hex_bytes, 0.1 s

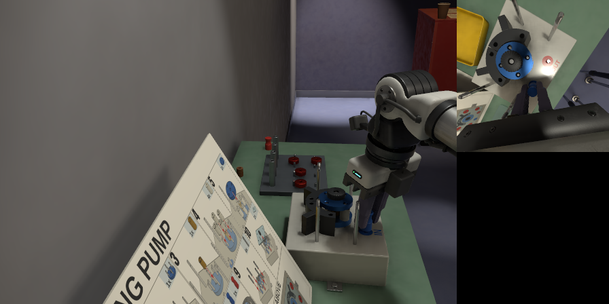R 210 409 642, -11 98 18, 85 0 52, 17. Base. Camera 1348, -2 40 92, 100 5 0

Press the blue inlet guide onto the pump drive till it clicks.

7FC801815800800800FFF800800800
